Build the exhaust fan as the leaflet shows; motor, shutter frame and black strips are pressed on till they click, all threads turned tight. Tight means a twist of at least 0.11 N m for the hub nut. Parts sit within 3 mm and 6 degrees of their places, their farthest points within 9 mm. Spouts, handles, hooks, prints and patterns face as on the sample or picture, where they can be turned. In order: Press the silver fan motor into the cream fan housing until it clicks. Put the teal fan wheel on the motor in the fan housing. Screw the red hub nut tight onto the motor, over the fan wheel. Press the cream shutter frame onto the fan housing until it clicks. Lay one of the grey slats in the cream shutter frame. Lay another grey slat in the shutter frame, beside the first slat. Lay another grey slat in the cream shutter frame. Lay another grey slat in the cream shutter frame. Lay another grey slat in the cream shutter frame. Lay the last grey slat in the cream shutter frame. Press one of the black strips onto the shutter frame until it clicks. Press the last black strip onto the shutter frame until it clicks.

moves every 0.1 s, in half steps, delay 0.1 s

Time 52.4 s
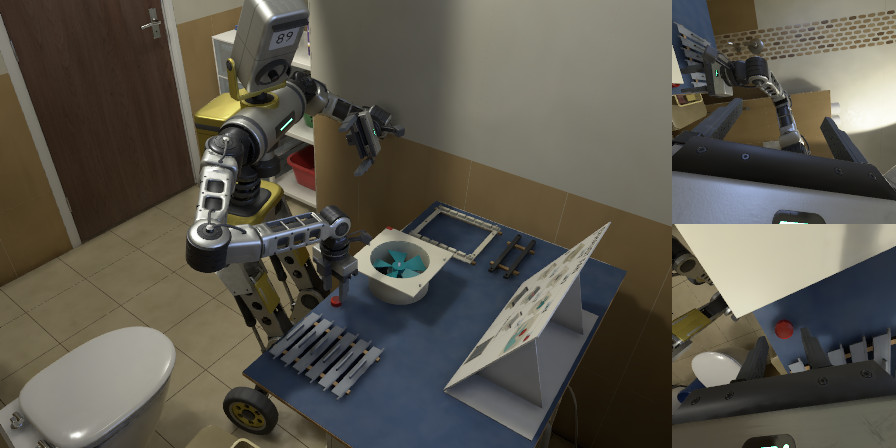C535 R494732507500600501567501426046e433666472 L504660556464498407469406514110e527697671

hold
hold
hold
R503520502497500501500
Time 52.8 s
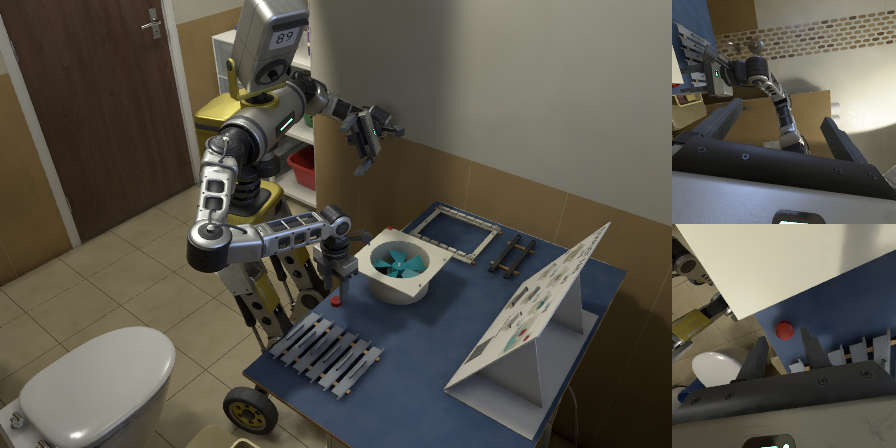C535 R495732507500600501567500426046e433666472 L504660556464498407469406514110e527697671

R503540502
R502538504
R501522503
R502510501
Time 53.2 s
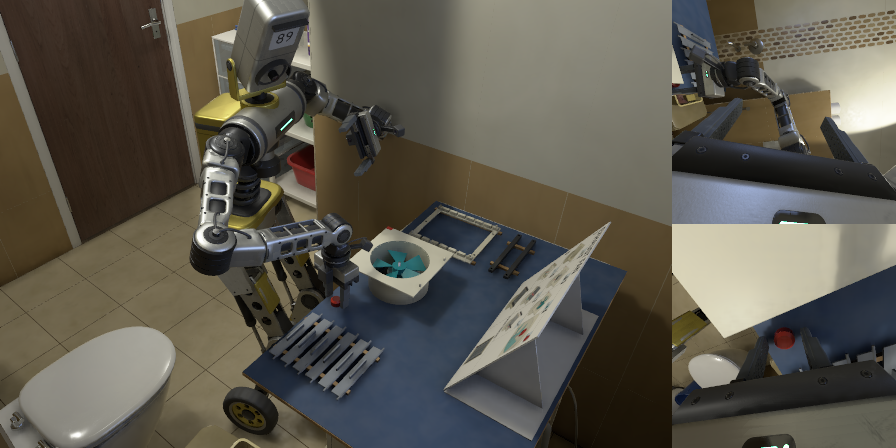C535 R495738507500600500567500426046e434668472 L504660556464498407469406514110e527697671

hold
hold
hold
R501498503497500501477
hold
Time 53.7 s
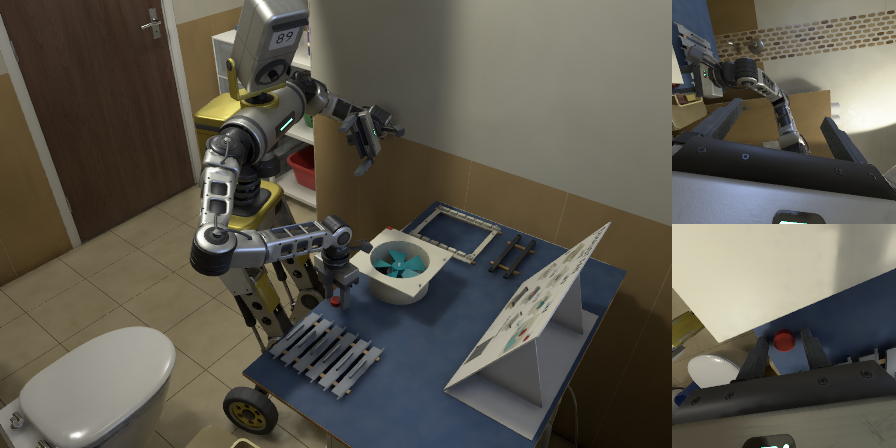C535 R495739507500600500567500426046e434668472 L504660556464498407469406514110e527697671

R503500502500500500500
hold
R502484501
R501454503500498500500
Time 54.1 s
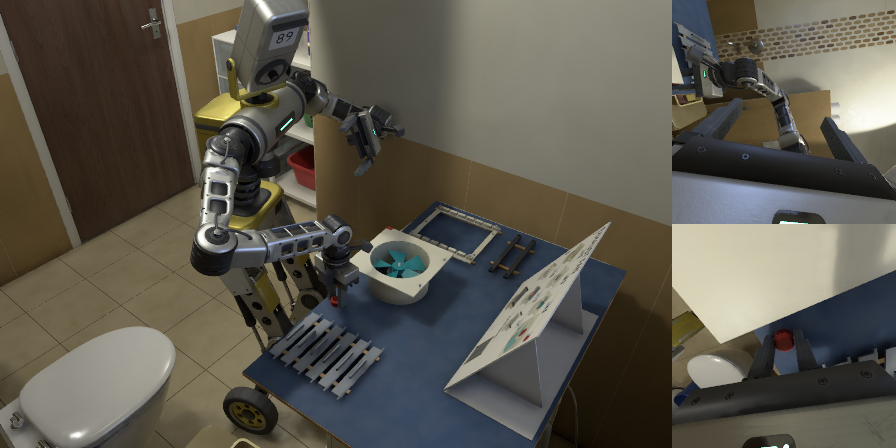C535 R495739507500600499567500426027e435668472 L504660556464498407469406514110e527697671

R501426503500494500500
R501406503499494502500
R506402506499490502500
R516410508499482502500
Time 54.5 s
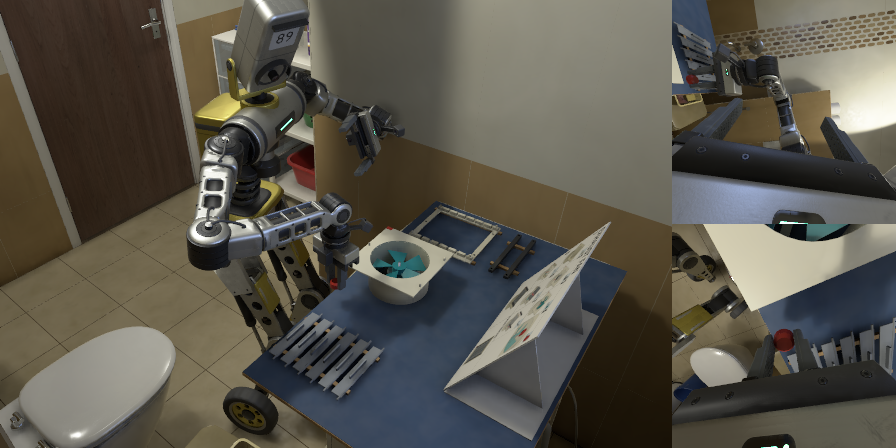C535 R495721507500600499570499429027e433664471 L504660556464498407469406514110e527697671

R525432513500472500500
R533462515502466501500
R536486517501464503500
R541498518499464502500e545494506
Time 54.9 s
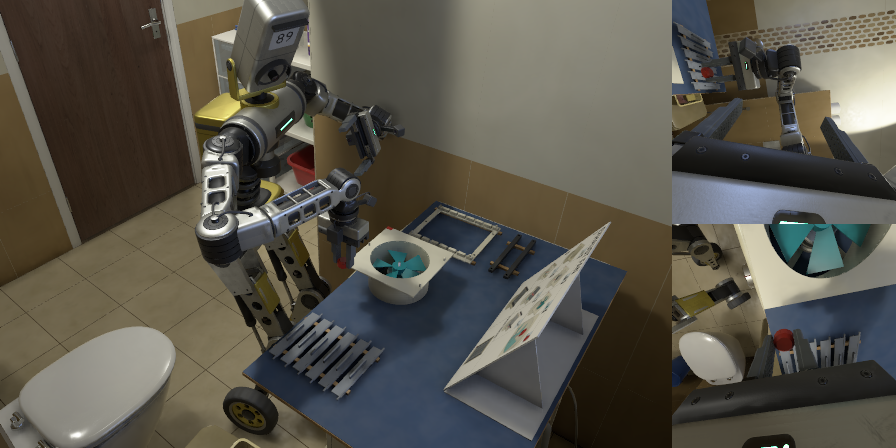C535 R501709510500600500584500446027e439661472 L504660556464498407469406514110e527697671

R541502518498464499500
R541502518500464500500
R541502518500464500500
R541506518500462500500
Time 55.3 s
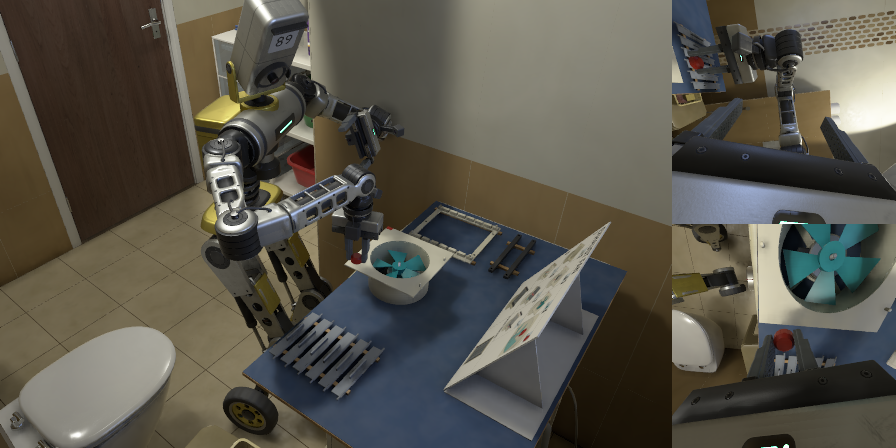C535 R509709513500600499596500471027e449660474 L504660556464498407469406514110e528697670

R541506518500462500500
R539504517500464500500
R539504517500464500500
R541504518500464500500
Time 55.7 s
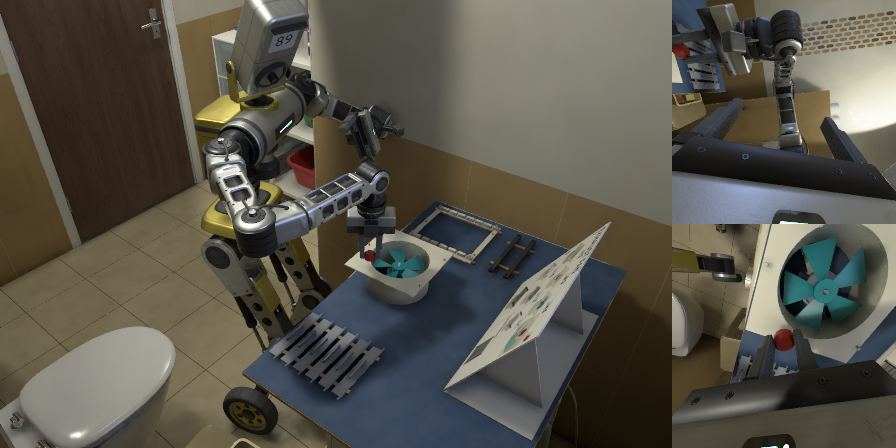C535 R516710516500600499600500495027e457661477 L504660556464498407469406514110e528697670

R541504518499464502500
R541504518499464502500
R541504518500462500500
R541506518500462500500
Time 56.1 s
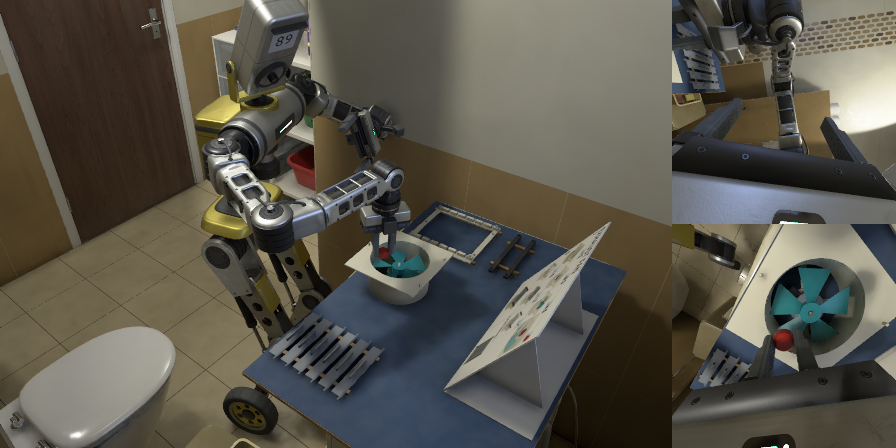C535 R525711520500600499596501527027e465661481 L504660556464498407469406514110e528697670

R539508517500464500500
R539510517500464500500
R533518515500466500500
R524530510500472500500
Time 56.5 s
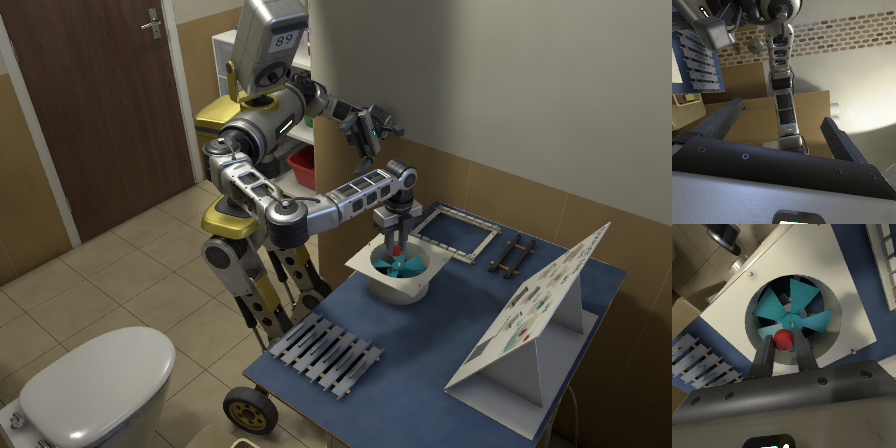C535 R533712524500600499585500552027e472662485 L504660556464498407469406514110e528697670

R517532506500482500500
R510522503500492500500
R503512502
hold
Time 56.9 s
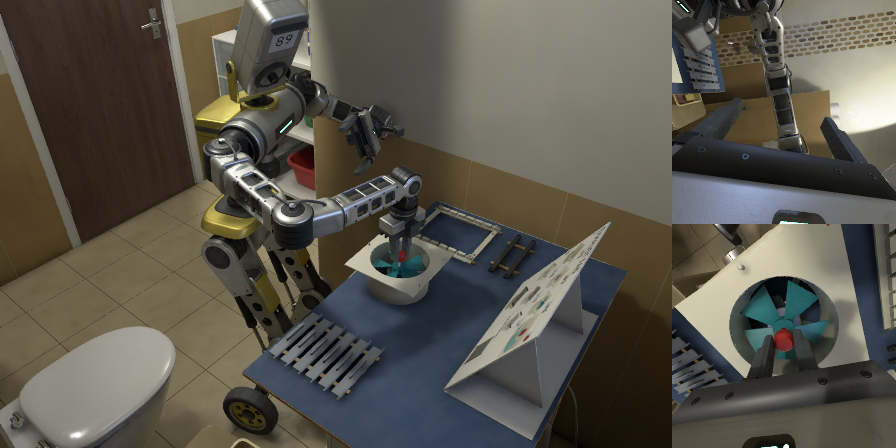C535 R535718525500600500579500562027e474664487 L504660556464498407469406514110e528697670

hold
R503502502499500502500
hold
hold
hold
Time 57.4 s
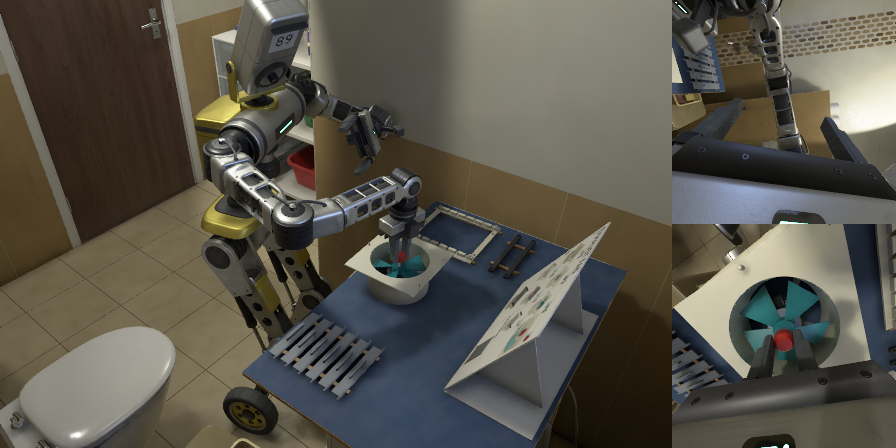C535 R535718525500600499579501562027e475665487 L504660556464498407469406514110e528697670

hold
hold
R504502500
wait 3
L503500502500502500500e495514490
Le482536475
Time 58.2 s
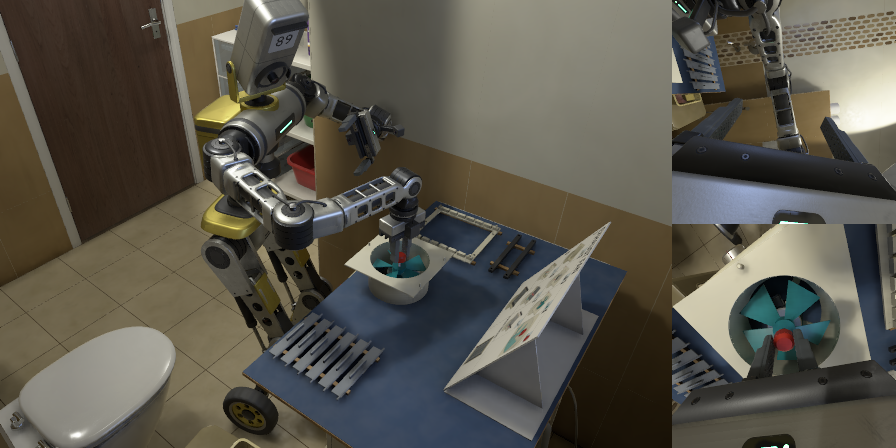C535 R535718525500600499579501562027e475665487 L504660556463498407469406514110e528697670

Le472552465
L498500499e467556459
Le462556451
Le459552447
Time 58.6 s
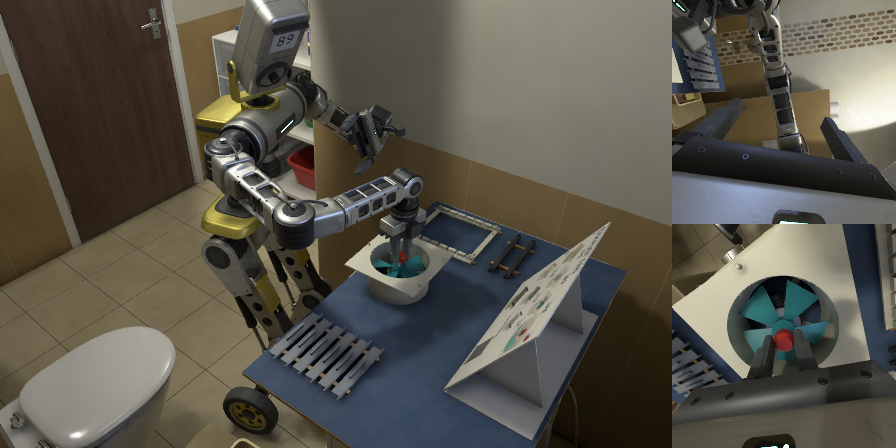C535 R536718525500600499579501562027e475665487 L505660557463498407469406515110e522707663

Le459546447
Le472528465
hold
hold
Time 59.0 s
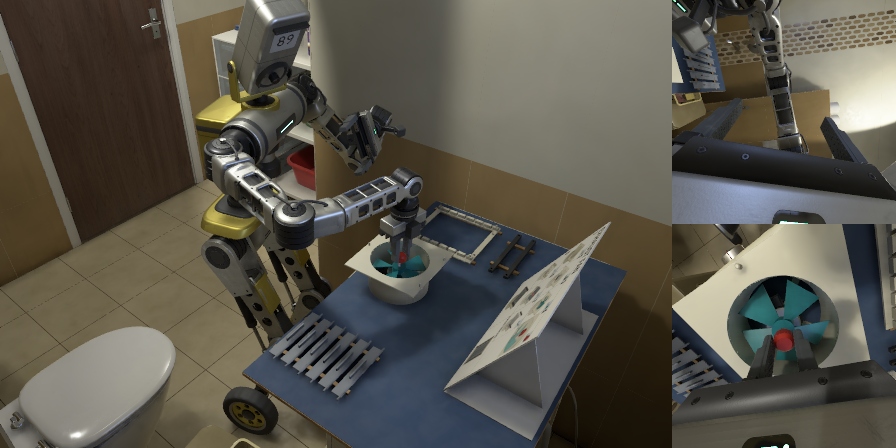C535 R536718525500600499579501562027e475665487 L505660557463498407469406515110e515716653

R500502500 L502502501501500498460
R500510500 L507512500503498490460
R501518503 L513526498506498483460
R501520503501500498500 L518536497508498475460
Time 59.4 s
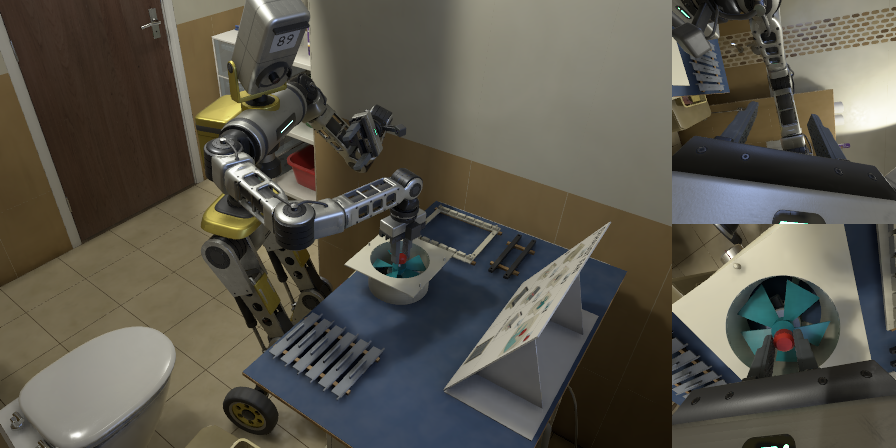C535 R536720525500600499579501562027e475665487 L506662557464501407465407513067e515716653

R500518500501504498500 L522542495510498468460
R500518500502526501500 L524546496511498467470
R500518500502552501500 L526546495511498467500
R499516502502576501500 L526544495511498467500
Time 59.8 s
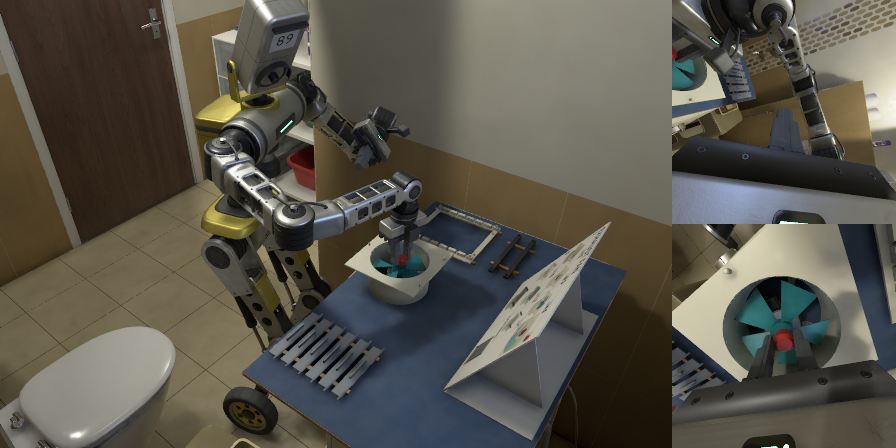C535 R536721525500600499586500551027e474666487 L510671556467516407444417506000e517713657

R499516502502594501500 L525544497511500467500
R498516503502602501500 L527544498511498467500
R498516503500604500500 L527544498511498467500
R499516506502604501500 L526544495511498467500
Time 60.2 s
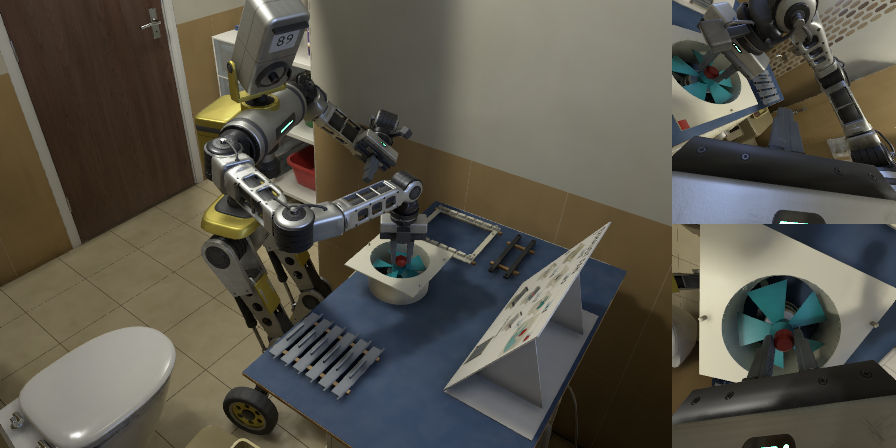C535 R536721524500600499599499483027e474667487 L516680555474531409425434499000e520710659

R499516506503604499500 L528544496511498467500
R499516509503604499500 L527544498511498467500
R498516508503604499500 L529544499511498467500
R499516506502604501500 L529542499511498467500
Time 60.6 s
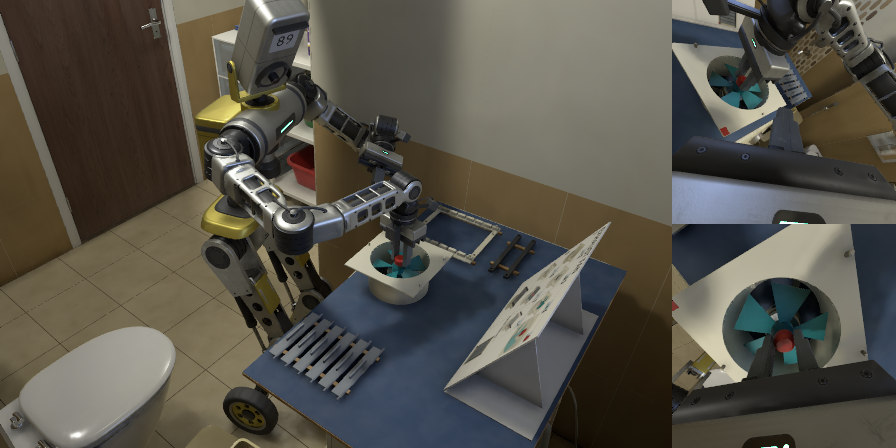C535 R536721525500600499558499419027e474668487 L521690554485544411410456494000e522708661

R500506500500604500500 L527542498511498467500
R502502501500602500500 L525542497511498467500
R501502503500602500500 L527546493511498467500
R501502503501604498500 L527552486511496467500
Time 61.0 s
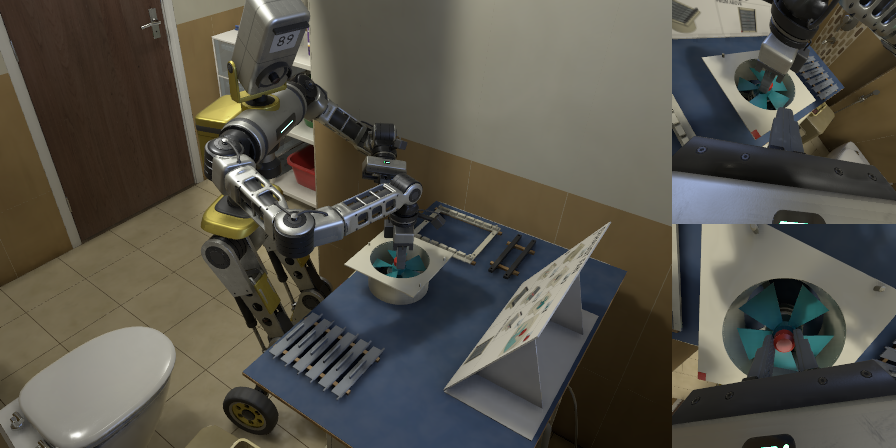C535 R536723525500600499485499401027e474671488 L527700554499553415402481490000e522707662

R501502503501604498500 L528558477510496471500
R501502503500604500500e500500500 L519558469506498483500
R500502504500602500500 L511550467502500492500
R501502505501602498500 L505534477
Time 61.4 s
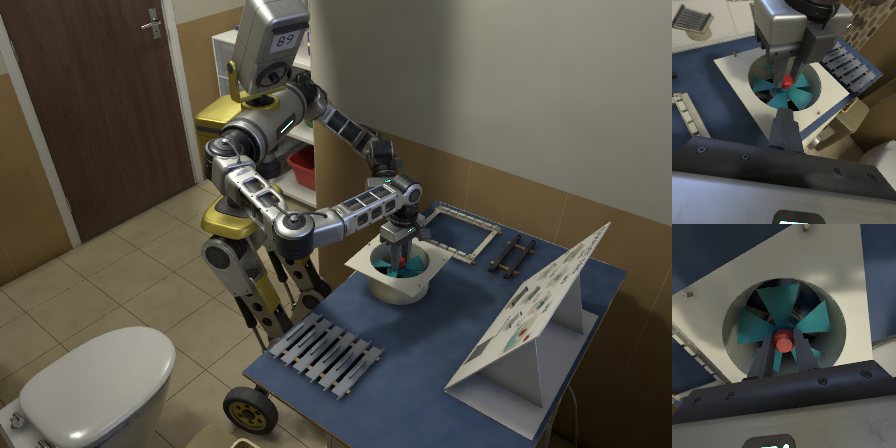C535 R535723524500600499419499441027e474672488 L532712548510557419401499487000e521709659

R501502505501604498500 L502522489
R501502505501604498500 L500518496
R503502507501602498500 L501516498
R504502505501602498500 L501510498
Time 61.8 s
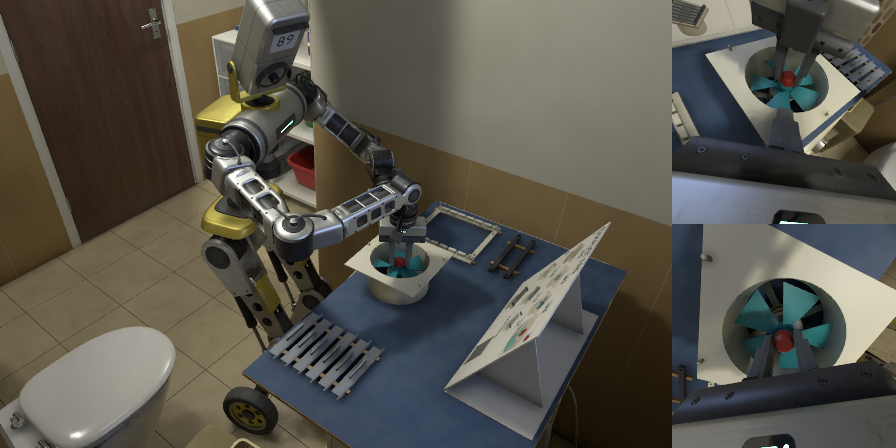C535 R535723524499600499401500514027e474673488 L532716545510557419401500488000e520711657

R506502506501596498500
R506502506501560498500
hold
hold
